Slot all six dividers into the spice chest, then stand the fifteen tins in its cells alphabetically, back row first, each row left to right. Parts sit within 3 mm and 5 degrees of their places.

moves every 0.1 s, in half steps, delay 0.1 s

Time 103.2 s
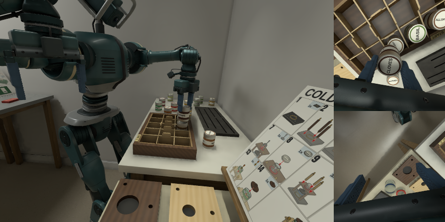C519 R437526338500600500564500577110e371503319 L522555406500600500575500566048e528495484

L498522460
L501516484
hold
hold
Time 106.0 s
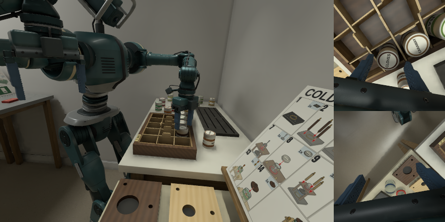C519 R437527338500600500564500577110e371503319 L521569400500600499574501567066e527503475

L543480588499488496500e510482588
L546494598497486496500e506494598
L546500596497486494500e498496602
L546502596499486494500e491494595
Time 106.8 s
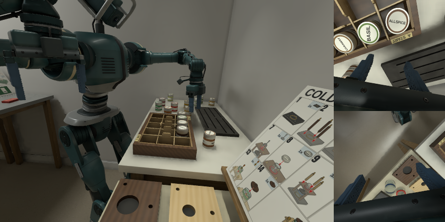C519 R437526338500600500564500577110e371503319 L541563439508600496560499580066e526498515

L546500596497486494500
L546500598497486494500e460500575
L546500598499486494500
L548500596499486494500
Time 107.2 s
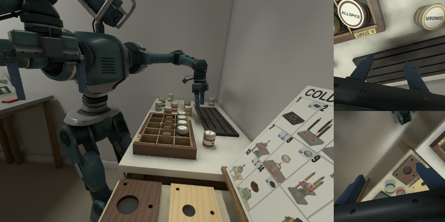C519 R437526338500600500564500577110e371503319 L551563461513599495551498586066e518500534

L548500598499486496500
L546500598497486496500
L546502598497486494500
L546500598499486494500
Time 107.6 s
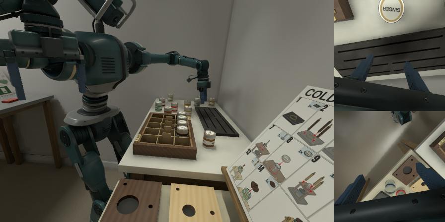C519 R437527338500600500564500577110e371503319 L563563485517598495540498592066e506502549

L546498596499486494500
L546500596499486494500
L546500598499486494500
L548500598497486492500
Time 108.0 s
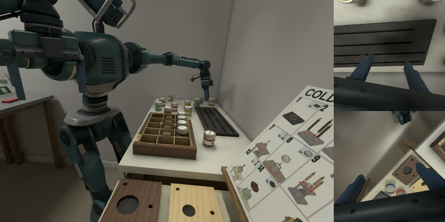C519 R437526338500600500564500577110e371503319 L574563507522597496530498596066e500504554

L548500596497486492500
L546500598499486494500
Re500502500 L547500600499486494500e502494500
L546500596499486494500
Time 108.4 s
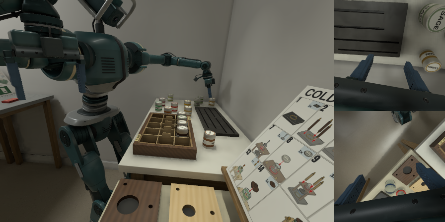C519 R437526338500600500564500577110e371503319 L583563526526596496520499598066e498504555

L548500596499486494500
L546512594499488494500
L540522587499488494500
L528530558499490496500
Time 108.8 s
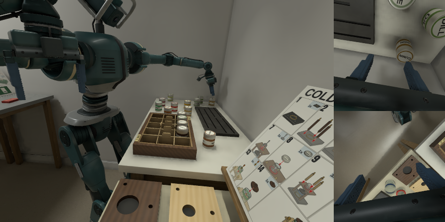C519 R437526338500600500564500577110e371503319 L595565550531595497509500600066e504504551

L515532528
L506522509
hold
hold
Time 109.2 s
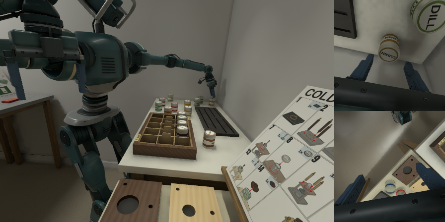C519 R437526338500600500564500577110e371503319 L598570556532595498506500600066e506506549

hold
L501512496
L501524494
L501530496
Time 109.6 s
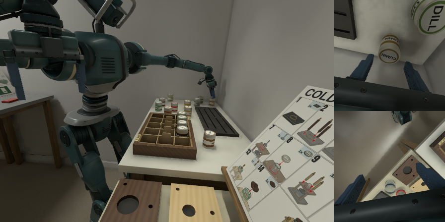C519 R437526338500600500564500577110e371503319 L598572555532595498506500600066e506506549

L500530498500500498474
L500520500
L500510500
hold
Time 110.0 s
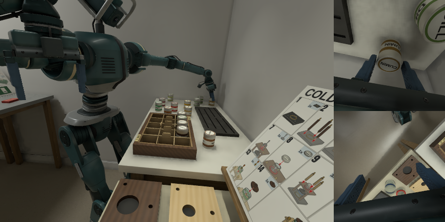C519 R437526338500600500564500577110e371503319 L598577555533594498506500600048e507508548

hold
hold
L500502500500500502492
hold
hold
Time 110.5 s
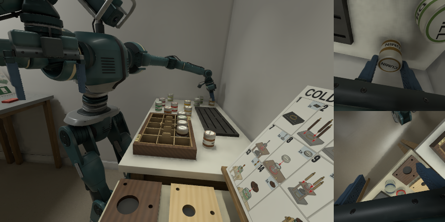C519 R437526338500600500564500577110e371503319 L598577555532595498506500600048e507508548

L498484500500500500500
L498462500
L500430498
L499410492
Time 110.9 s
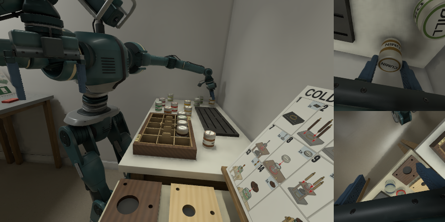C519 R437526338500600500564500577110e371503319 L598573555532595498506500600048e506507549

L487414472500504500500
L475436445500508500500
L467462422498510500500e471490521
L461484407498512500500e476492516
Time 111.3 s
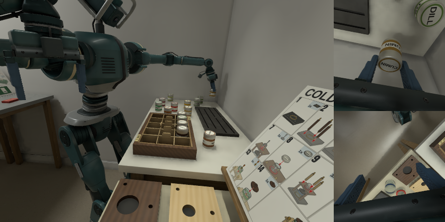C519 R437526338500600500564500577110e371503319 L594555546533594497510500600048e500503554

L458498402500512502500
L457502400500512502500
L457502400498514500500
L457500400498514500500
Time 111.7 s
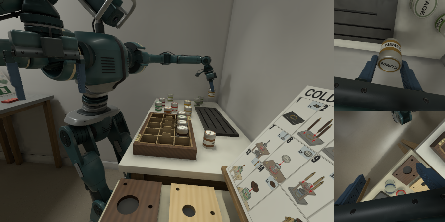C519 R437527338500600500564500577110e371503319 L586554527532595495518499598048e497502556

L458500402498514500500
L457500400498514500500
L455500400500514502500
L455500400500512502500
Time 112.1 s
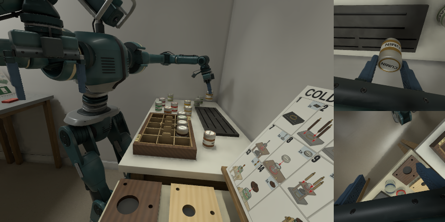C519 R437526338500600500564500577110e371503319 L576554506532594491528500596048e498502556

L458500402498512500500e526488475
L458500402498514500500
L458500402500514500500
L458500402500512500500
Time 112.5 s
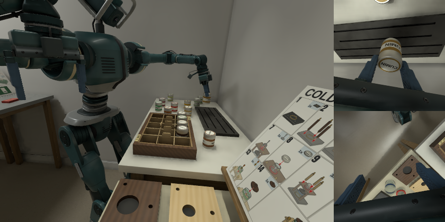C519 R437526338500600500564500577110e371503319 L565554481530594487538500592048e506500549

L458500403500512500500
L458500402500514500500e542486449
L457498400498514500500e543482440
L458498402498512500500
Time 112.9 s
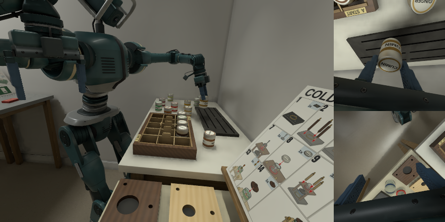C519 R437526338500600500564500577110e371503319 L556554462529594485546500589048e513498540

L456500404500512500500
L456500404500514500500
L458498402500514500500e534486420
L460498401498512500500
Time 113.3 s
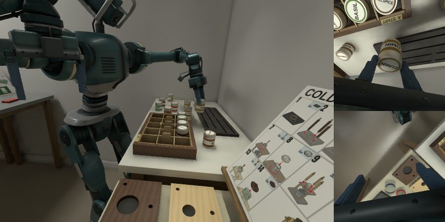C519 R437526338500600500564500577110e371503319 L547554440528594482555500584048e523496524

L458498402498512500500
L456500404500514500500
L456500404500514500500e512492409
L458500402500512500500
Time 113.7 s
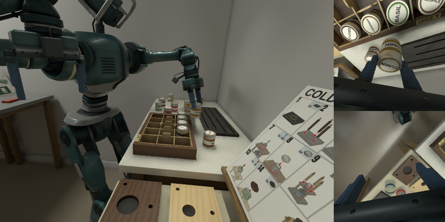C519 R437526338500600500564500577110e371503319 L536554415525595479564500577048e529494499

L458498402500512500500
L458500403498514500500
L458504403498514500500e487502409
L461508411498512498500
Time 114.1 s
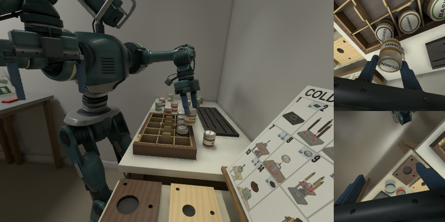C519 R437526338500600500564500577110e371503319 L527554396523595477570500571048e528495483

L471516436500508498500
L484522464500504500500
L494514487498502500500
L500504498
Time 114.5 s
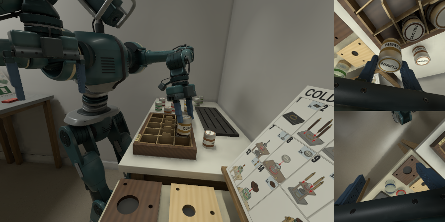C519 R437527338500600500564500577110e371503319 L520558381522595476575500567048e525497468

L500500500
L500500500
L500502500
L500510498
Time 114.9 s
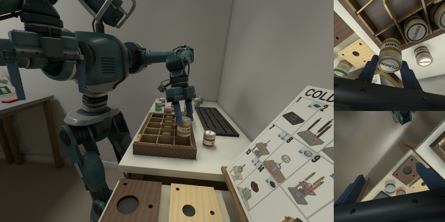C519 R437526338500600500564500577110e371503319 L520558381522594475575501566048e525497468

L500524498
L500540498
L500552498
L498554500e499524496
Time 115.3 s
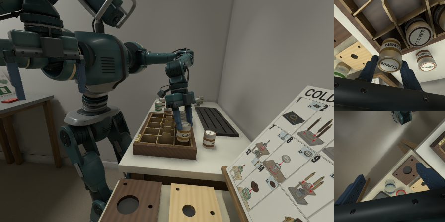C519 R437526338500600500564500577110e371503319 L520565380522594475575501566048e525500467

L498548500e499518496
L500534500
L500520500
L500510502
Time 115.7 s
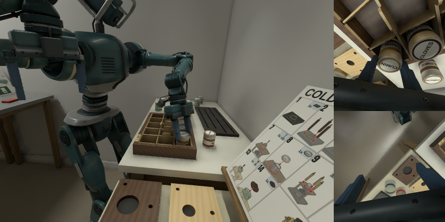C519 R437526338500600500564500577110e371503319 L520574380522594475575501566048e524505466

L500504500500500500512
L500504500
hold
hold
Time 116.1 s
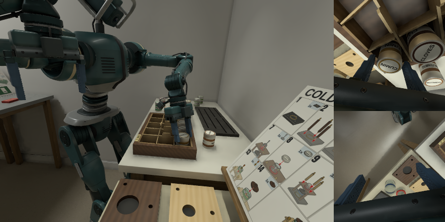C519 R437526338500600500564500577110e371503319 L520575380522594475575501566060e524506466

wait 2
L500482500
L503462504500500500506
L507450519
L511448541
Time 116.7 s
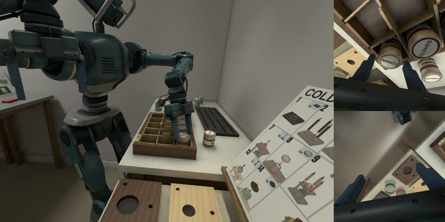C519 R437526338500600500564500577110e371503319 L520571381522594475575501566065e525504467

L519462568502502502500
L527480591505504503500e518482588
L529494601505504505500e514488597
L529500603505502503500e506490600
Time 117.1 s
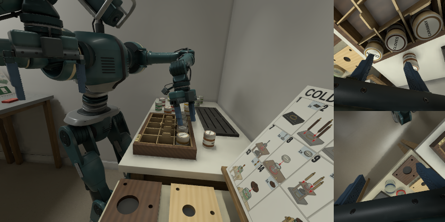C519 R437526338500600500564500577110e371503319 L525563395520595476576500565066e528499481

L529502603505502503500
L529502601507502503500
L531500602507502505500
L531502600505504505500
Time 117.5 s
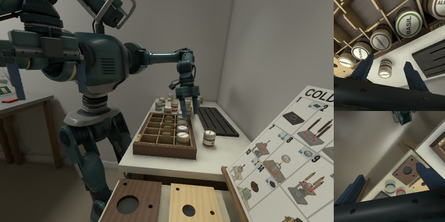C519 R437526338500600500564500577110e371504319 L531563418518596479577500564066e528498504

L529502601505504503500e473500596
L529502603505502503500e467498586
L529500601505502503500e463498581
L529502603507502503500
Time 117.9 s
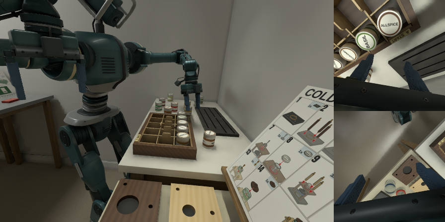C519 R437526338500600500564500577110e371503319 L538563440514597481578500562066e523498525

L531500602507502503500
L529500601505502503500
L529500601505502503500
L529502603505502503500
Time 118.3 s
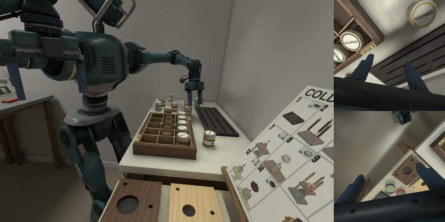C519 R437527338500600500564500577110e371503319 L545563466511598485580500560066e509501545

L531502602505502503500
L531500602505504503500
L531500602507504503500
L529502603
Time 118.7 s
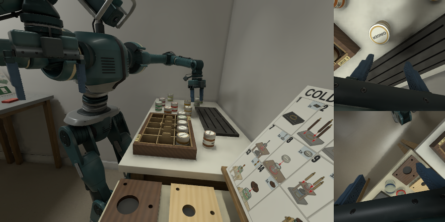C519 R437526338500600500564500577110e371503319 L552563489508599488581500558066e499503555

L529500601504502501500
L529500601507502503500
L531502602507502503500
L531502602505502503500
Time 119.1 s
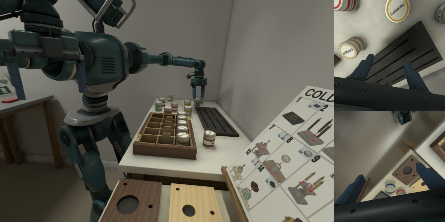C519 R437526338500600500564500577110e371503319 L559563511506599492582500557066e493504559

L529500601505504503500
L529500603
L531500602506502501500
L531500600507502503500
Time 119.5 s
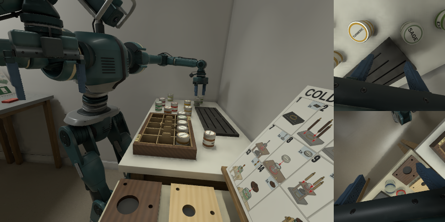C519 R437526338500600500564500577110e371503319 L565563534503600494583501555066e492504560

L528500599507502503500
Re500502500 L529504603506502501500e526492484
L530512598504504501500
L529520589504504501500
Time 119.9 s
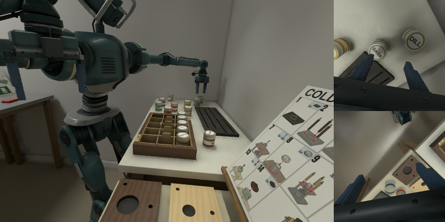C519 R437527338500600500564500577110e371503319 L571564554501600497584501554066e495504558

L520530560
L511530529504500499500
L504520512
hold
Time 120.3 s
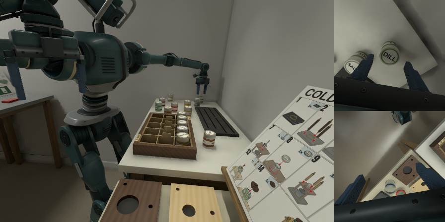C519 R437526338500600500564500577110e371503319 L575569568500600499585501552066e502504552

hold
hold
L502512498
L499526496
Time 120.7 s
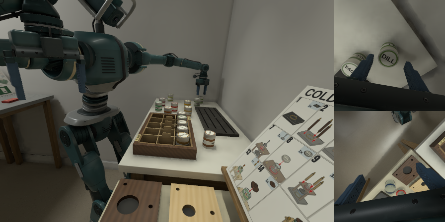C519 R437526338500600500564500577110e371503319 L575570568500600500585500553066e503505552

L499532496
L500530498500500500474
L500520500
L500510500
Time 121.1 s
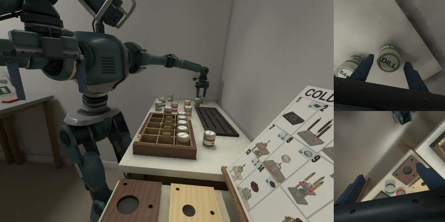C519 R437526338500600500564500577110e371503319 L575577568500600500585500552061e503506551

hold
hold
hold
L500486500
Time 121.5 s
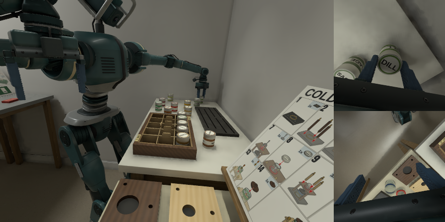C519 R437526338500600500564500577110e371503319 L575578568500600500585500552048e504507551

L500464500
L498434498
L495412495
L486416476
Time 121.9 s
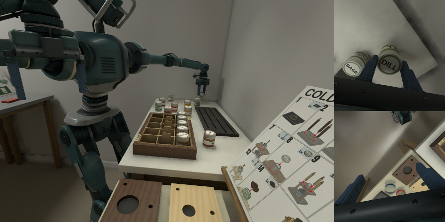C519 R437526338500600500564500577110e371503319 L575567567500600500585500552048e502505553

L474434452
L462460429
L454482414498500502500
L449496409
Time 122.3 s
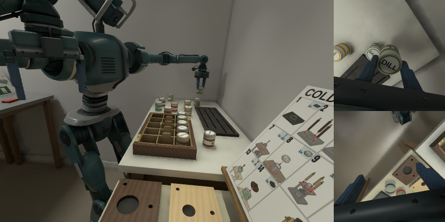C519 R437526338500600500564500577110e371503319 L569554555501600500585499553048e494503558

L449500409
L446502407
L448502405
L448502407
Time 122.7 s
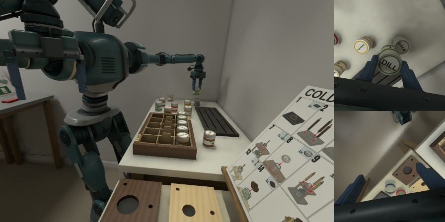C519 R437526338500600500564500577110e371503319 L557554536500600500585499553048e487504563

L448502407
L448502407
L448500405
L448500405
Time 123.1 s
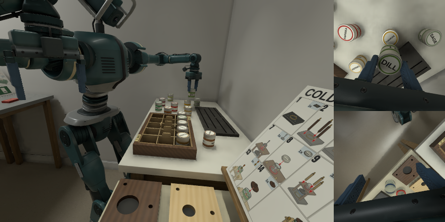C519 R437526338500600500564500577110e371503319 L544554513501600500585499553048e487504562

L448502407
L448502407
Re500502500 L448500407e542484473
L449500409
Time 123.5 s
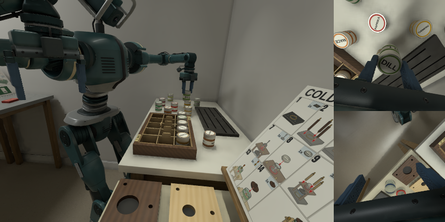C519 R437526338500600500564500577110e371503319 L534554495500600500585500553048e492503559

L451498409
L449502409
L449500409
L449500409e561474429
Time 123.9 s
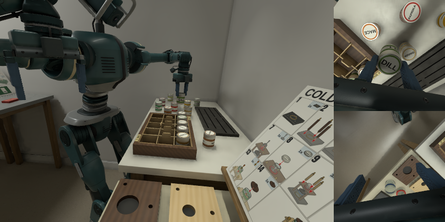C519 R437526338500600500564500577110e371503319 L523554475500600500585500553048e504499550

L449500411500500500500
L451502411
L454508414
L466516439
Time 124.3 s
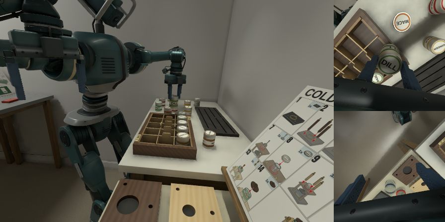C519 R437526338500600500564500577110e371504319 L512555455501600500585499553048e518494532

L482520466
L494514487
hold
L500500500
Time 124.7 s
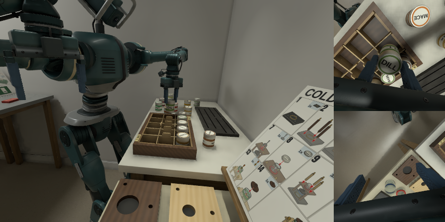C519 R437526338500600500564500577110e371504319 L508558448500600500585500553048e523495522

hold
L500502500
L500512500
L498524500500500498500
L500540500
L500552500
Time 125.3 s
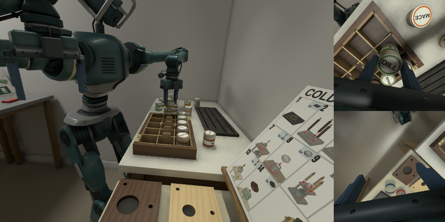C519 R437526338500600500564500577110e371504319 L508562448501600499585499553048e524497521

L500554500
L500546500e503518495
L500534500e503508491
L502520500e501506496
